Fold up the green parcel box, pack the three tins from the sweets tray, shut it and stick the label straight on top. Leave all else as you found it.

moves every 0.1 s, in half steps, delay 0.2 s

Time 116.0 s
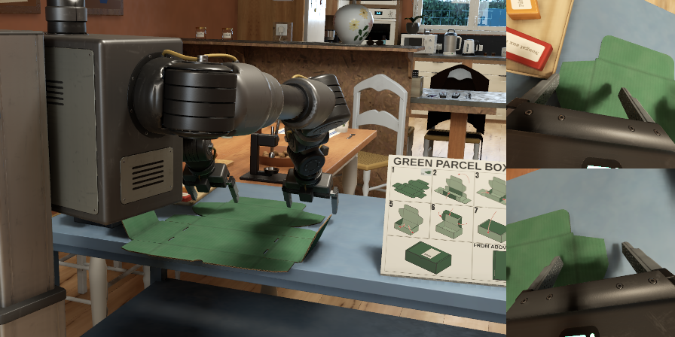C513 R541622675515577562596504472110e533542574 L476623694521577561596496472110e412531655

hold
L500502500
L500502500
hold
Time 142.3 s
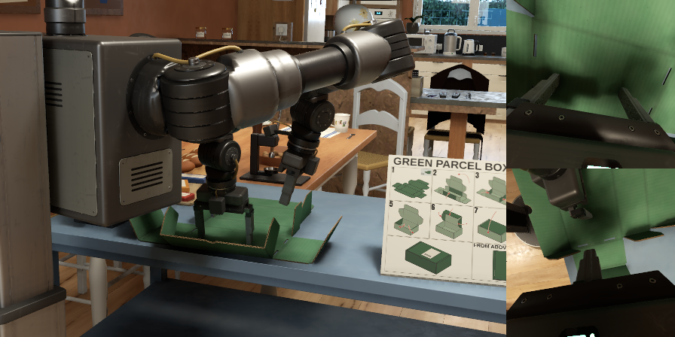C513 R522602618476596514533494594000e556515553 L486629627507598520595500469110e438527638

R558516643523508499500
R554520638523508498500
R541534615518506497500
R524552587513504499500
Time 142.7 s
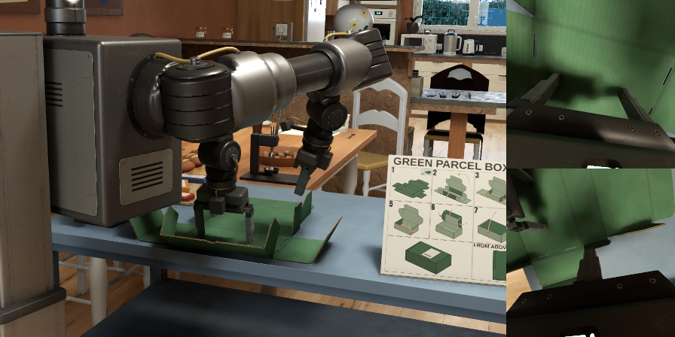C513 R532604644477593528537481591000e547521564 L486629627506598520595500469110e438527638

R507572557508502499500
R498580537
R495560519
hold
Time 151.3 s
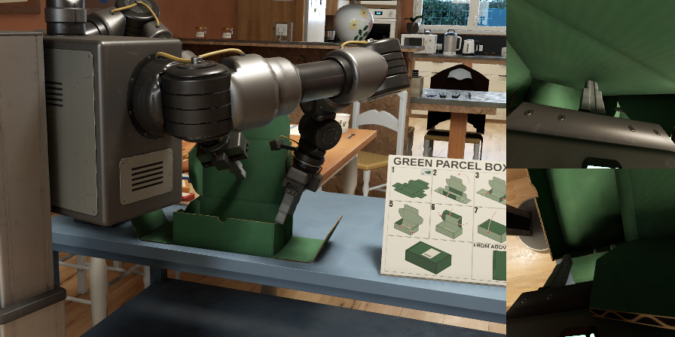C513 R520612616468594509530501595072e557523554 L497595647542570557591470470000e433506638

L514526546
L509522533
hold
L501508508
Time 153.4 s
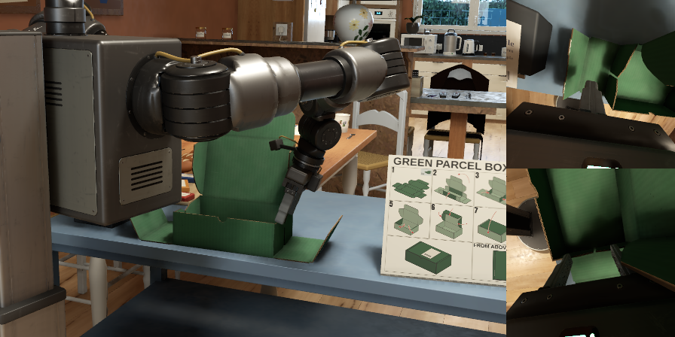C513 R520612616468594509530501595072e557523554 L439605643509599507595493469000e381508660

L471508520
hold
hold
hold
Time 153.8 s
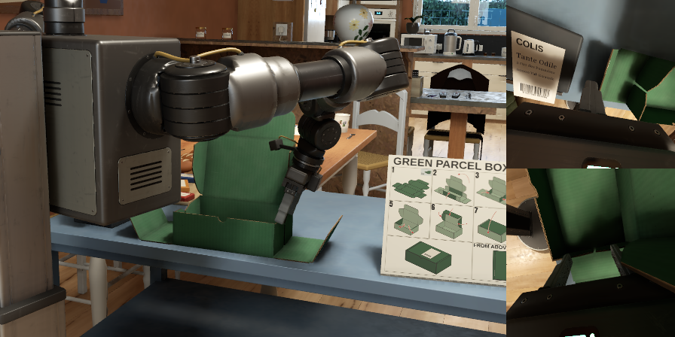C513 R520612616468594509531501595072e556523554 L428608650507600503595494469000e372509660

hold
L505542507
L506582509
L506610510
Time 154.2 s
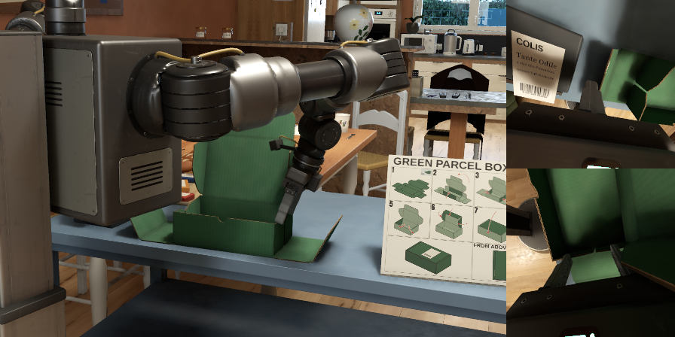C513 R520612616468594509531501595072e556523554 L428608650507600504595495469000e372510660

L513604510e513592512
L540578497
L568546482
L574518480
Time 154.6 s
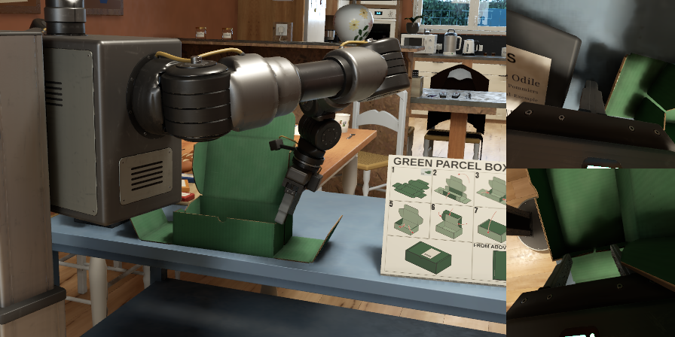C513 R520612616468594509531501595072e557523553 L430627651506600503595495469000e377526663

L561510480
L536510492
L518506497499500496500
R500530494 L519486499500500489500
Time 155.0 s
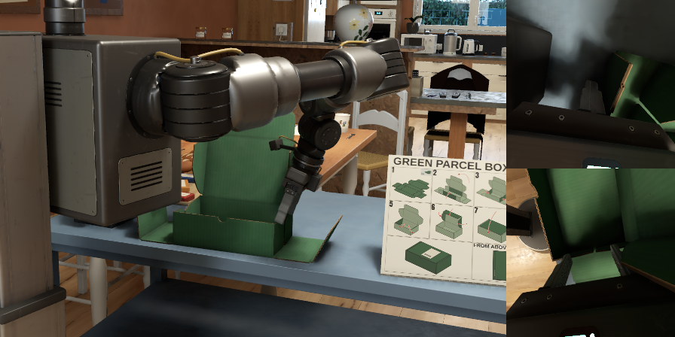C513 R520612616468594509531501595072e556523554 L439630648505600504595497469000e388528662

L523464498503500480500
L523444499502498463500
L531438497502496445500
R498532494 L537442496501494437500e369516500
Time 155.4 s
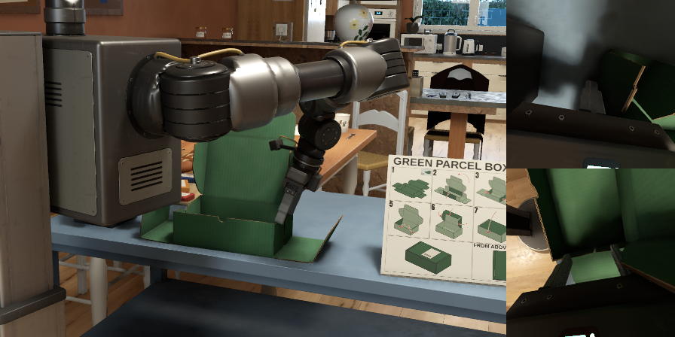C513 R520611616468594509531501595073e557523553 L441626648512599505595490469000e381526662

R500532494 L543444496503492437540e379524494
Re496512506 L538456498502492450540e403530489
L524470501500494461540e420534488
L514480503497496471540
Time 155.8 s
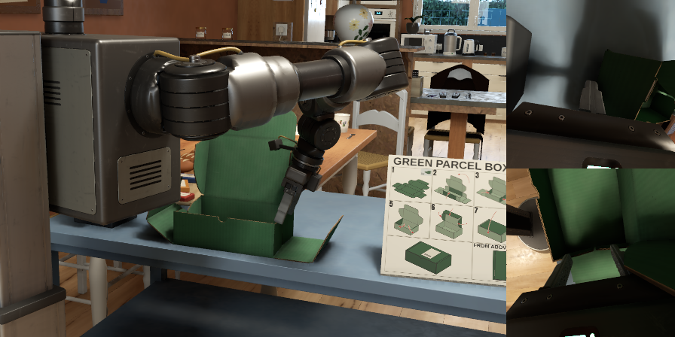C513 R519612616468594509530502595071e556523554 L447615647547588508585456472000e360530662

L509484501498496473540
L510482503498494473533
L511484502499494475500
L531488497498496484500
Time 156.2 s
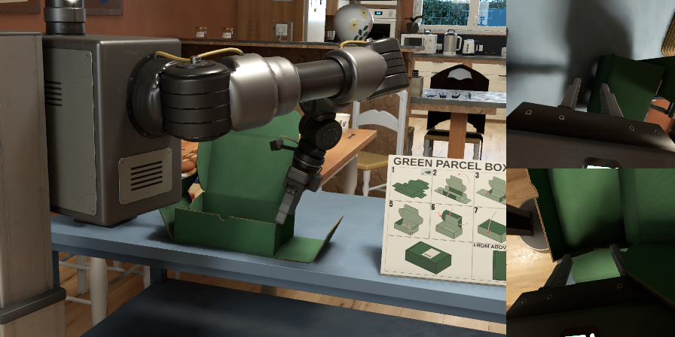C513 R520612616468594509531502595071e557523553 L450611647563577509576440475050e349535659

L551496487499500492500
L569502479
L573508478499500498500
L575518477e579514516
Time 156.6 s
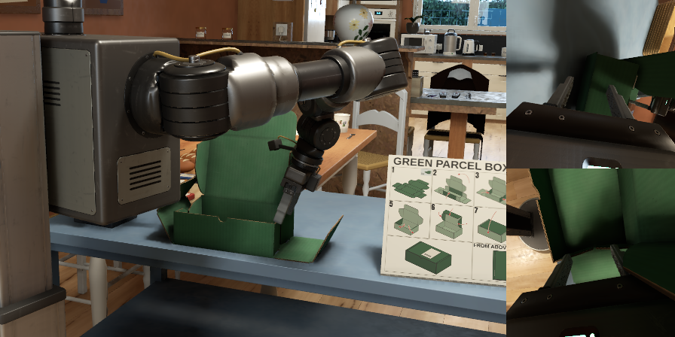C513 R519612616468594509530502595071e556523554 L455609645570570510570433477062e352539660

R504530494 L568520482497500499500e575514509
L547516488
hold
hold
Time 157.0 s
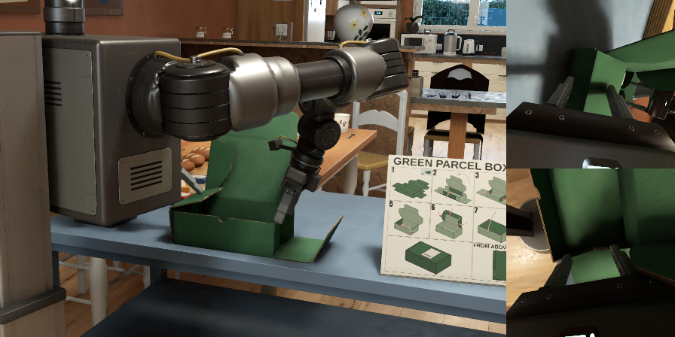C513 R519612616467594509530502595071e556523554 L468611641572569509569431477062e365541662

hold
L508510499505502519500
L513516499513504538497
L517520500518504551500
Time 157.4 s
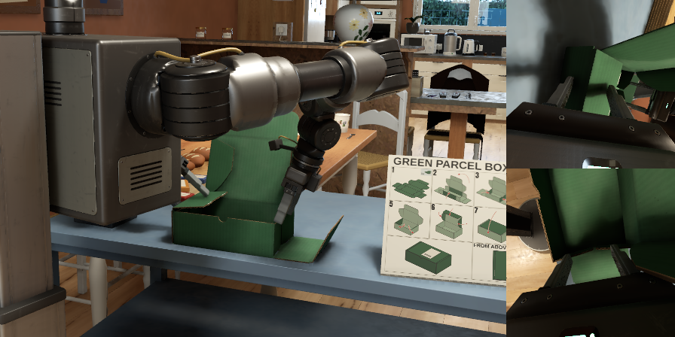C513 R519612616467594509530501595071e557523554 L469611641571570509570432477062e367540662

L514522503519502555495
L510522505520500552500e661430471
L509524505522498545494
L504526505522498539500
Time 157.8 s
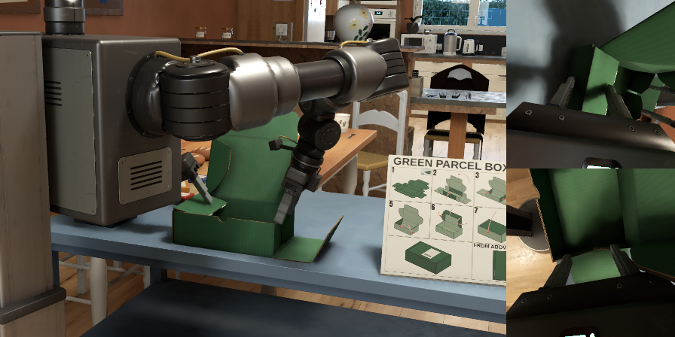C513 R519612616468594509531501595072e557523553 L470614641546587516586460470057e395526660

L503528503519498533490
L498528505518498525490
L500530504515498518490
L496526506513498512490
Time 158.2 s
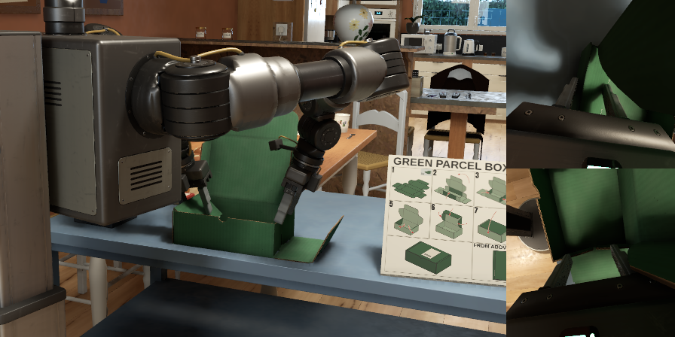C513 R519612616468594509531501595072e556523554 L469618641523593530594488467043e416521653

R502528495497500499503 L498522505512500508487
R502524495499500498500 L494518507509500505500
R502520495499500496506 L494518507503500503490
R502510495500500496500 L490516508501500502500
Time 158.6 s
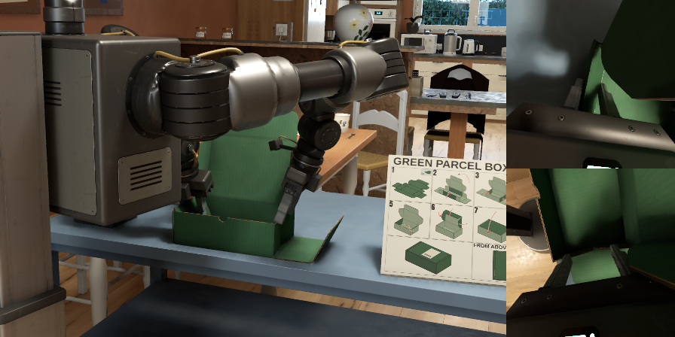C513 R519612616468594509531501595072e557523553 L467621642515591539594499467025e423522649

R503504497503500497500 L491514510500500500490
R503502497
L497510508500500500496
L498518505
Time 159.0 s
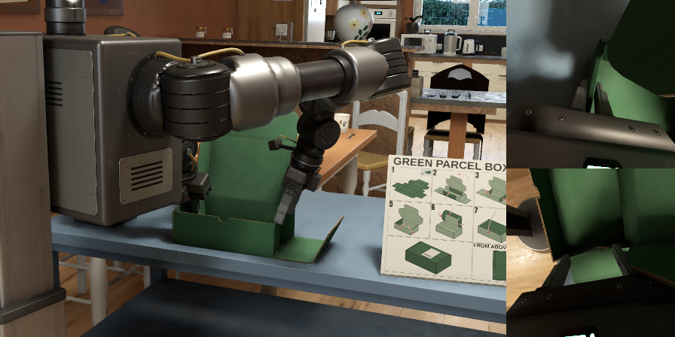C513 R520611616469594511531500595077e558523552 L466622643514591540594500467012e422523650

L498528505
L498538505
L500544504
L500544504
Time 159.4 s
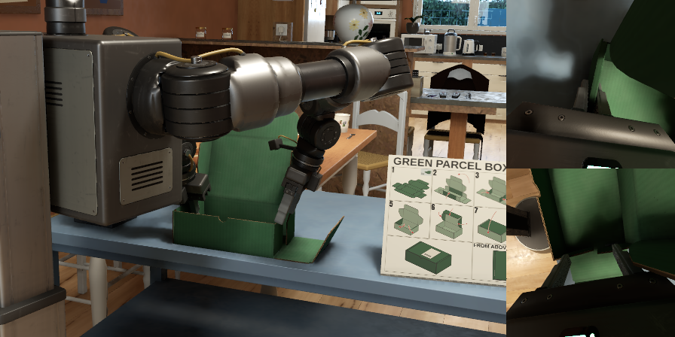C513 R520611615469595511531499595078e558523552 L466623643515590540594500467010e422525650

L500546504
L500544504
hold
hold
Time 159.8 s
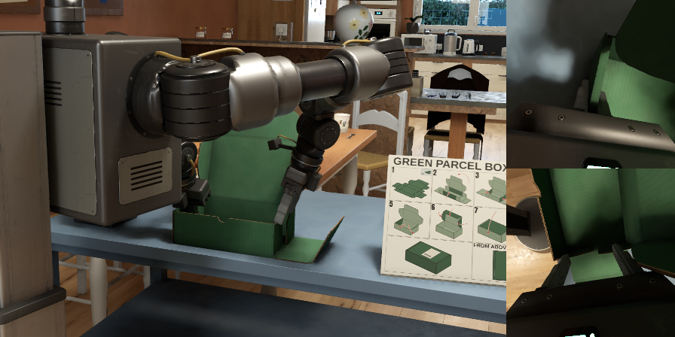C513 R519611615469595511531499595078e558523552 L465626643513592538594500467010e421527651

hold
hold
R502486473 L501524508506500498500
R507468441499502498460 L501516504502500499500
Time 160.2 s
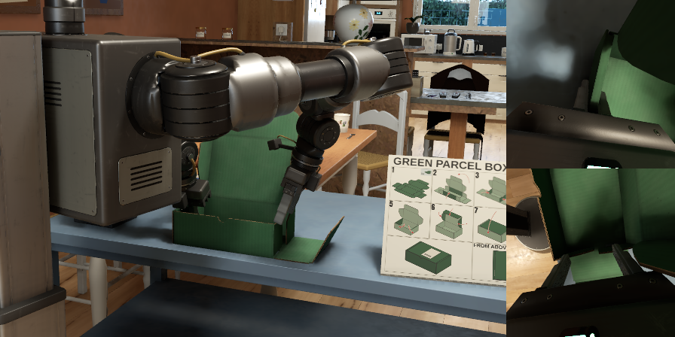C513 R519611615469595511531499595078e558523552 L465626642513593536594500467009e420527651

R523462427497516497460 L502512506
R539472435491536495460 L502512506506500498500
R552486458484560493460e522482457
R558494479481576490460e509486479
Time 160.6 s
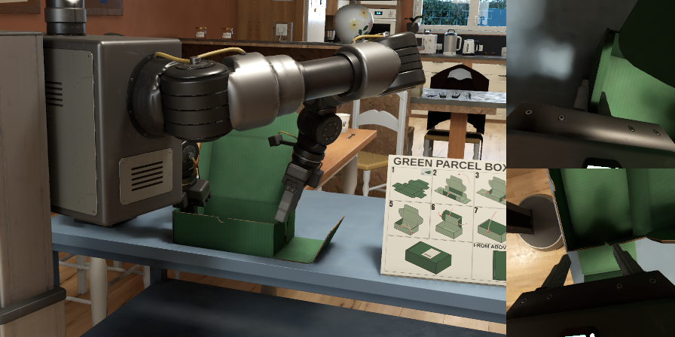C513 R522606605471595512536499593065e564519541 L465627642512593534594500466009e420527651

R559498492479582489460e500488496
R560498494479586489471e498492501 Le511504496
R561500497480586488500e496492506
R565502500483586489500
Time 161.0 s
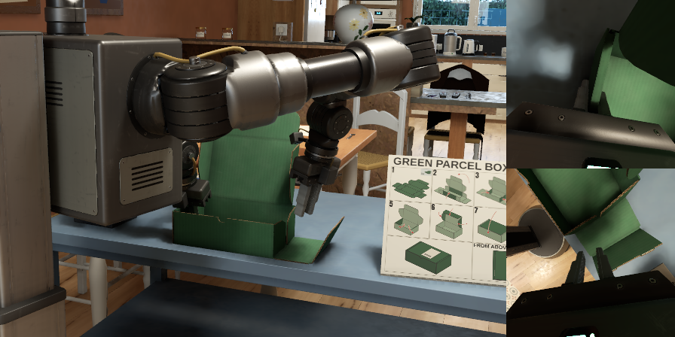C513 R532604600483598511576506565007e565517538 L465627642512593533594500466009e420527651

R567510517484588493500
R569514533490588497500
R572520547493590498500
R570520548496586500500
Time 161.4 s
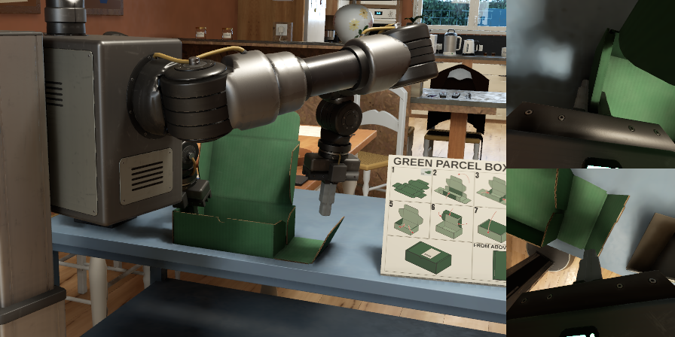C513 R544605601493600507599506513000e564518541 L465627642512593533594500466009e420526651

R549516537497560499500
hold
hold
R501500502500500500500
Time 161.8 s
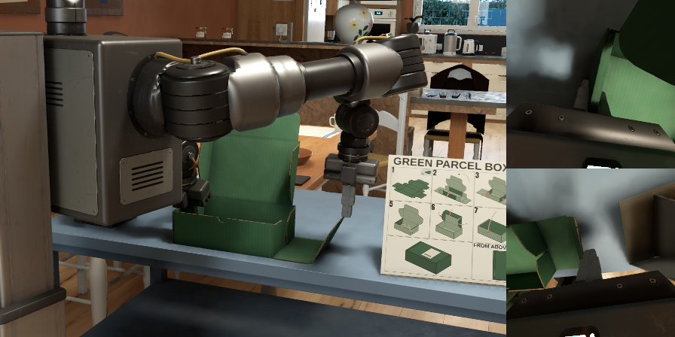C513 R555608608497600506594505466000e562521546 L465627642512593533594500466009e420526651

R503502501
hold
R501524502
R501562502
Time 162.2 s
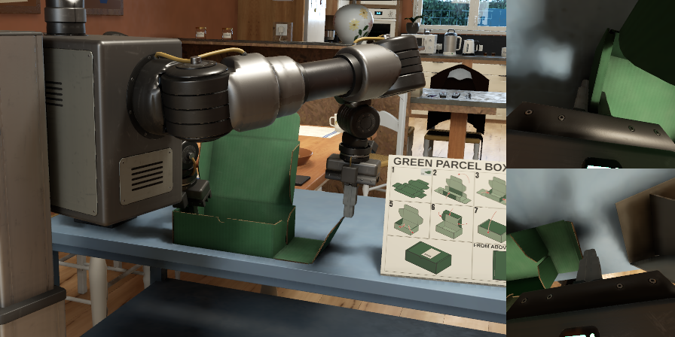C513 R555607608497600507594505466000e562521546 L465627642512593533594500466009e420526651

R500598500
R500614500
R483596505
R453564516
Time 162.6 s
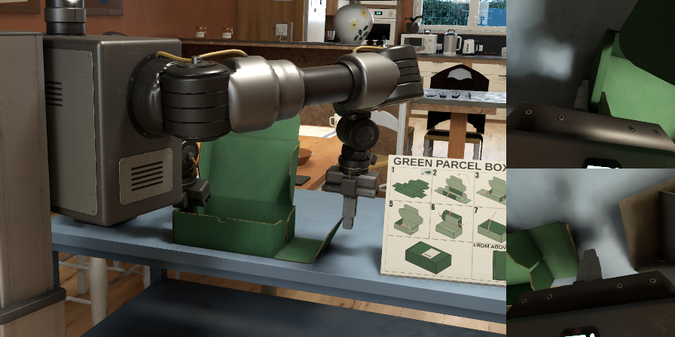C513 R555620608497600506594505466000e561530548 L465627642512593533594500466009e420526651

R437528525
R444510522
R461510515
Re492498512
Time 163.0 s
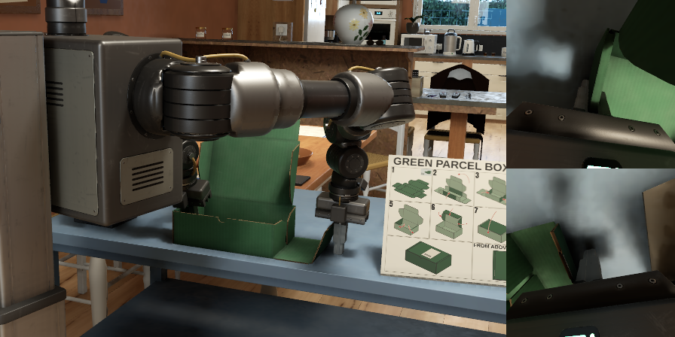C513 R548630611497600506594505465000e558536552 L465627642512593534594500466009e420526651

R486496508504500505500
R486474508509500512500
R487454510519502521500
R480440514530502533500
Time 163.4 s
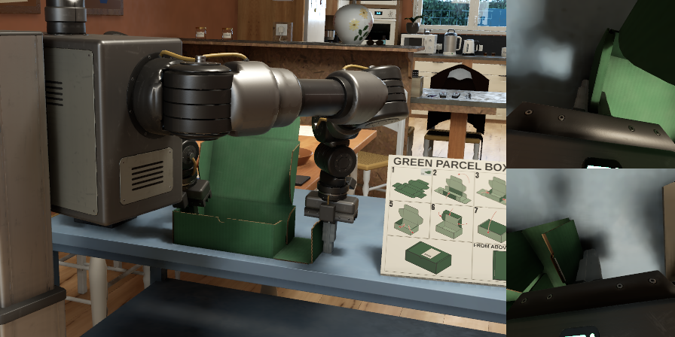C513 R544629612497600507594505465000e558534552 L465627642512593534594500466009e420526651

R472442517536504544500
R464444523541506549500
R466452522537508546540
R475464518529506536540
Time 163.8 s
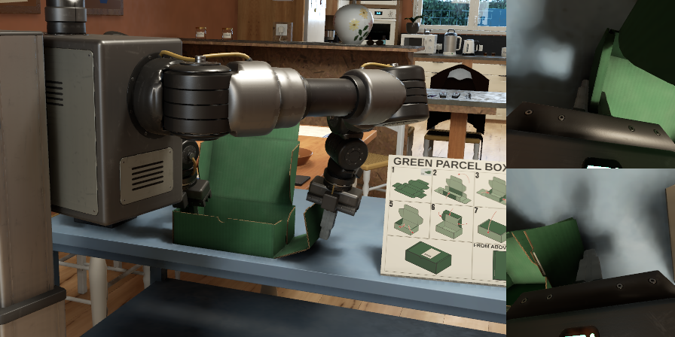C513 R541619614477594525589530467000e567535536 L465627642512593534594500467009e420526651

R489474511519506527540
R495480509516504524540
R498482505515506522536 L504512505
R498484505515504522500
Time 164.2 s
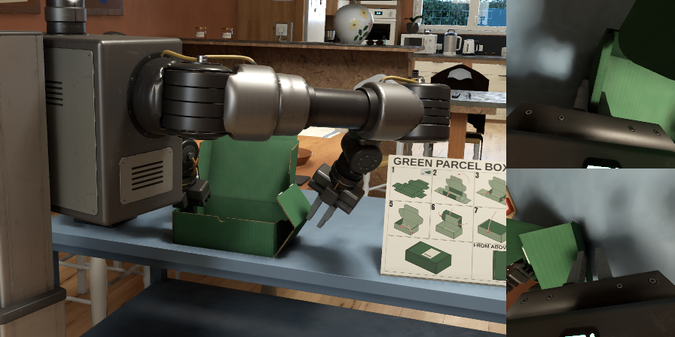C513 R537612616460581542579554471033e571540526 L465627642512593533594500467009e420526651

R486486508512504519500
R463492516
R444502522
R434506528501500502500 L500512506
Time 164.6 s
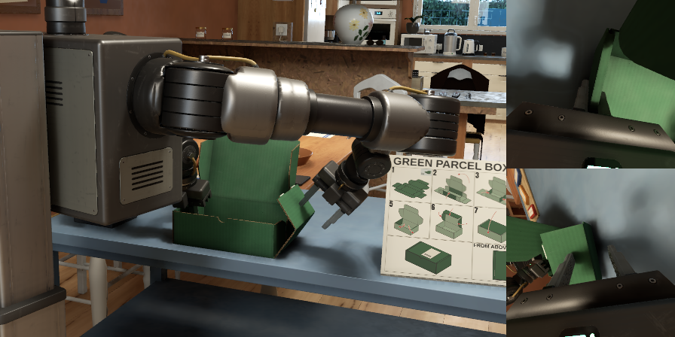C513 R535609617451571550570566474062e572544522 L465627642512593534594500466009e420526651

R429512528501500502500
R429518528501500504500
R444518522
hold
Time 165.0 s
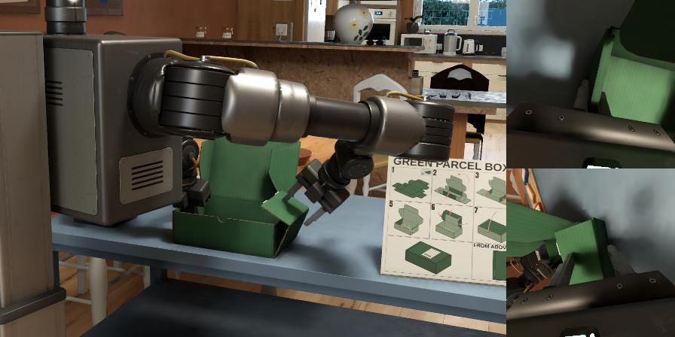C513 R523610622450570551569568474062e570547527 L465627642512594533594500466009e420526651

R490506506
hold
hold
hold
